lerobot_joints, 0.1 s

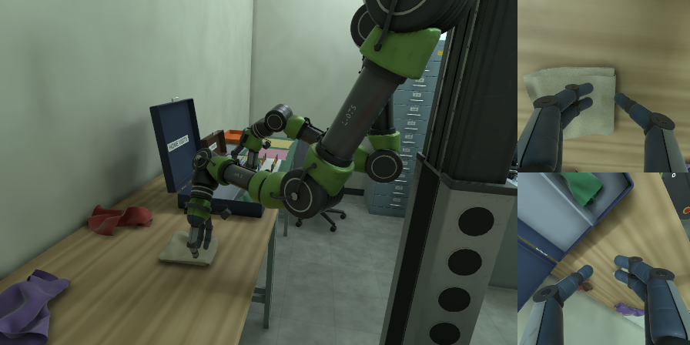R joints 7 -18 132 -14 -61 -142, 458 -271 1012, 35 11 -93, -76 62 -21, 30, tips 0 -24 146, 12 23 146, -12 23 147. L joints -34 17 74 -36 -110 -64, 496 16 868, 3 0 -100, 2 100 0, 29, tips 0 24 145, 12 -23 147, -12 -23 146. Torso joints 727. Base. Camera 209 767 1356, 16 -94 -31, -98 -18 5
{"right_j1.pos": 7.2, "right_j2.pos": -18.2, "right_j3.pos": 132.2, "right_j4.pos": -14.1, "right_j5.pos": -61.2, "right_j6.pos": -142.5, "right_grip.pos": 24, "right_thumb_x.pos": 0.0, "right_thumb_y.pos": -24.0, "right_thumb_z.pos": 145.5, "right_index_x.pos": 11.5, "right_index_y.pos": 23.1, "right_index_z.pos": 146.5, "right_middle_x.pos": -11.5, "right_middle_y.pos": 22.7, "right_middle_z.pos": 146.7, "left_j1.pos": -34.0, "left_j2.pos": 17.3, "left_j3.pos": 74.1, "left_j4.pos": -35.9, "left_j5.pos": -110.2, "left_j6.pos": -63.8, "left_grip.pos": 23, "left_thumb_x.pos": 0.0, "left_thumb_y.pos": 23.6, "left_thumb_z.pos": 145.1, "left_index_x.pos": 11.5, "left_index_y.pos": -23.1, "left_index_z.pos": 146.7, "left_middle_x.pos": -11.5, "left_middle_y.pos": -22.8, "left_middle_z.pos": 146.4, "t1.pos": 726.8, "forward.pos": 0.0, "left.pos": 0.0, "turn_left.pos": 0.0}

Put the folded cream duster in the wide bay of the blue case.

{"right_j1.pos": 7.2, "right_j2.pos": -18.2, "right_j3.pos": 132.2, "right_j4.pos": -14.1, "right_j5.pos": -61.2, "right_j6.pos": -142.5, "right_grip.pos": 24, "right_thumb_x.pos": 0.0, "right_thumb_y.pos": -24.5, "right_thumb_z.pos": 145.5, "right_index_x.pos": 11.5, "right_index_y.pos": 23.3, "right_index_z.pos": 146.4, "right_middle_x.pos": -11.5, "right_middle_y.pos": 23.4, "right_middle_z.pos": 146.6, "left_j1.pos": -33.2, "left_j2.pos": 17.8, "left_j3.pos": 70.9, "left_j4.pos": -35.0, "left_j5.pos": -108.9, "left_j6.pos": -62.6, "left_grip.pos": 25, "left_thumb_x.pos": 0.0, "left_thumb_y.pos": 24.7, "left_thumb_z.pos": 145.3, "left_index_x.pos": 11.5, "left_index_y.pos": -24.1, "left_index_z.pos": 146.9, "left_middle_x.pos": -11.5, "left_middle_y.pos": -23.6, "left_middle_z.pos": 146.7, "t1.pos": 726.8, "forward.pos": 0.0, "left.pos": 0.1, "turn_left.pos": 0.0}
